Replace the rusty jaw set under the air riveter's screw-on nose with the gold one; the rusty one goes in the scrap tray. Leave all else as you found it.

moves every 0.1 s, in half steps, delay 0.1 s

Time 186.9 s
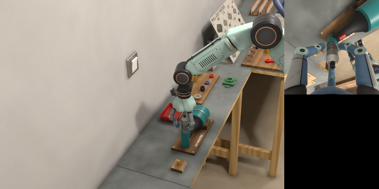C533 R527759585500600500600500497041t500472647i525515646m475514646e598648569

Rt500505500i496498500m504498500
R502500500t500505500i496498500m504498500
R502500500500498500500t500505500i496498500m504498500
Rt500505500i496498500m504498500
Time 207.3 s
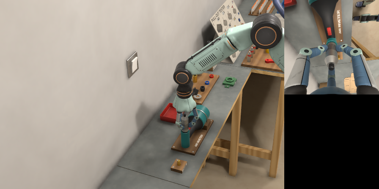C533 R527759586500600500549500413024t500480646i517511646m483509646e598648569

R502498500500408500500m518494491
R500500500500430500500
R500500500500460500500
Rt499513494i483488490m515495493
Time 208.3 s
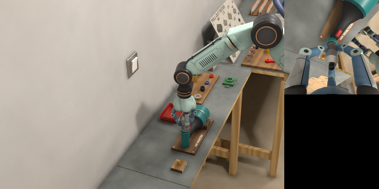C533 R527758586500600500591500459026t500479647i518511647m483510646e598647569

R502500500500556500500t500495500i504502500m496502500
R500500500500582500500t500495500i504503500m495503500
R500500500500600500500t500497500i503502500m496502500
R500500500498610501500
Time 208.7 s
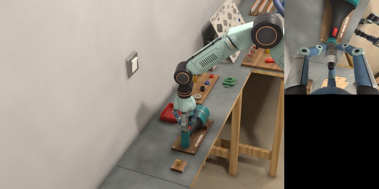C533 R527758586500600500561500421035t500474647i522513647m479513646e598647569

R500500500498608501500
R500500500500610500500
R500500500500610500500
R500500500500608500500
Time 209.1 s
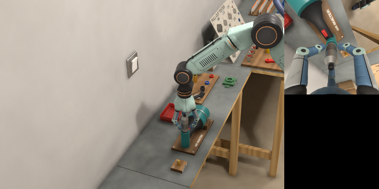C533 R528758586500600500493500400037t500473647i523514647m477513646e598647569

R500500500498610501500
R500500500498612501500
R500500500500612500500
R500500500500608500500
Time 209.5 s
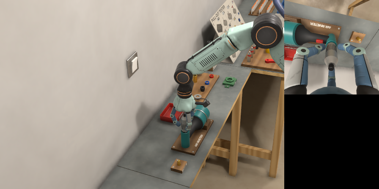C533 R528758586500600500422500438037t500473647i523514647m477514646e598647569

R500500500500610502500
R500500500498610501500
R500500500498610500500
R500500500500612500500
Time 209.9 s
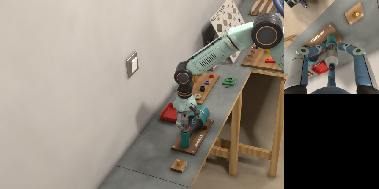C533 R528758586500600500401500514037t500473647i523514647m477514646e598647569

R500500500500612502500
R500500500500612502500
R500500500498610500500
R500500500498610500500
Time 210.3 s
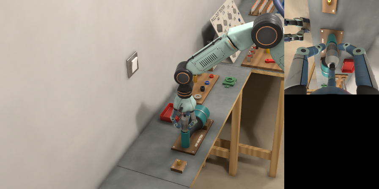C533 R528758586500600500454500589037t500473647i523514647m477514646e598647569

R500500500500610502500
R500500500500610502500
R500500500500610500500
R500500500500608500500
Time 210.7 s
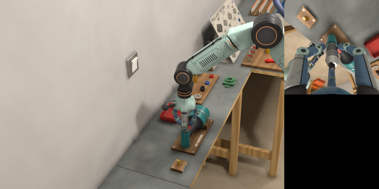C533 R528758586500600500535500594037t500473647i523514647m477514646e598647569

R500500500500608502500
R500500500500608502500
R500500500500608500500
R500500500500594500500
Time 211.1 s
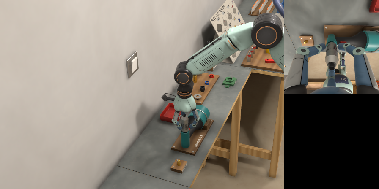C533 R528758586500600500588500548037t500473647i523514647m477514646e598647569

R500500500500572500500
R500500500500540500500
hold
hold
